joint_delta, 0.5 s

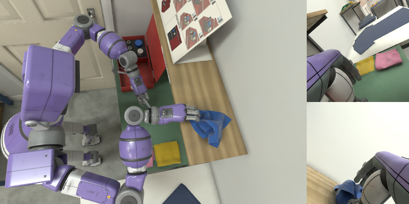R joints 115 31 -69 117 7 -94 71, 608 -71 441, 78 -9 -62, 61 -8 79, 36, tips 15 21 124, 21 72 126, 4 72 125, -12 73 122. L joints 95 69 -73 122 102 -43 -25, 439 117 182, 9 -24 -97, -34 90 -26, 37, tips 15 -21 124, 21 -72 125, 4 -73 125, -13 -73 121. Torso joints 421. Base. Camera 364 -247 1113, 15 34 -93, 98 -15 11

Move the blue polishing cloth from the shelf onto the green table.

R496498500476495524497499t500500500i500500500r500500500 Lt500500500i500500500m500500500r500500500 B500500500
